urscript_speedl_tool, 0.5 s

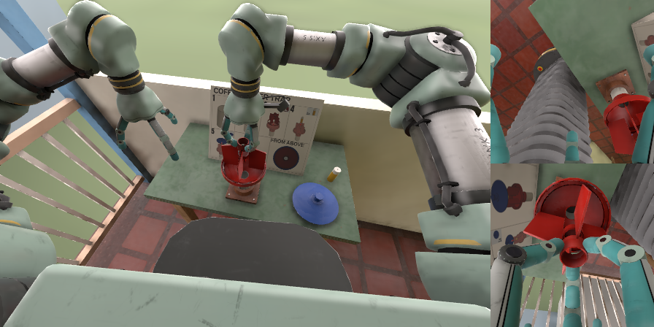R -4 338 334, -3 100 -1, -46 -3 -89, 27, tips 0 -19 145, 19 12 146, -19 12 146. L -245 337 339, -1 100 -5, 25 5 97, 142, tips 0 90 142, 78 -45 142, -78 -45 142. Base. Camera 1395, 0 79 61, 100 0 0

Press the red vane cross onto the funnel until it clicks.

speedl(in_tool([0.015, -0.014, -0.047, 0.00, 0.00, 0.00]), a=5) # right
rq_move(177) # right
set_thumb([0.000, -0.031, 0.007]) # right
set_index([0.030, 0.016, 0.007]) # right
set_middle([-0.029, 0.016, 0.007]) # right
speedl(in_tool([0.000, 0.000, 0.000, 0.00, 0.00, 0.00]), a=5) # left
rq_move(0) # left
set_thumb([0.000, 0.000, 0.000]) # left
set_index([0.000, 0.000, 0.000]) # left
set_middle([0.000, 0.000, 0.000]) # left
set_base([0.000, 0.000, 0.000])
